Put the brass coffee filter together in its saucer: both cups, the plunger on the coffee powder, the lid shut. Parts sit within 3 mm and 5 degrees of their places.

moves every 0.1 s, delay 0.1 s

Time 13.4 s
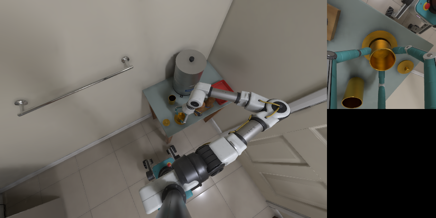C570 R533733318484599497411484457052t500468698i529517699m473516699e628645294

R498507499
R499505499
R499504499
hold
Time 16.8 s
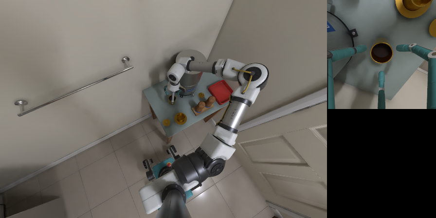C570 R517723355500600500410500456075t500456699i538522699m462522699e590612318

hold
hold
hold
R499504499
R499510500
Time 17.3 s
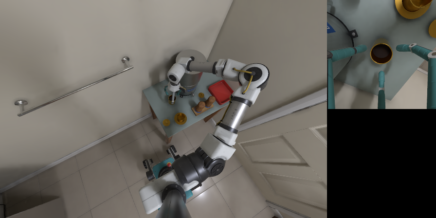C570 R518723354500600500410500456075t500456699i538522699m462522699e590612317

R500516500
R500519499
R499517499
R499512499
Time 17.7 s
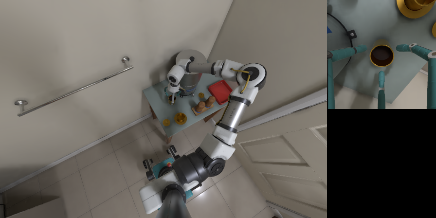C570 R518728354500600500410500456075t500456699i538522699m462522699e589614319

R499507499
hold
hold
hold
